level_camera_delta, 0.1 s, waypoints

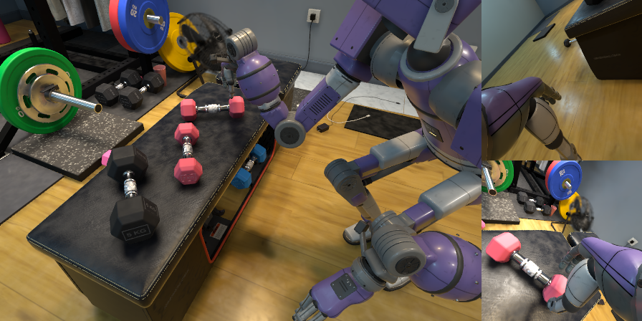R -40 499 935, -2 100 1, -24 -2 97, 56, tips 15 11 124, 21 82 125, 4 82 125, -13 83 121. L 176 662 265, 0 100 0, 94 0 35, 96, tips 15 12 123, 21 -106 124, 4 -106 125, -13 -107 122. Camera 1052, 0 66 75, 100 0 0

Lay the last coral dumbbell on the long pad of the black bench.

done
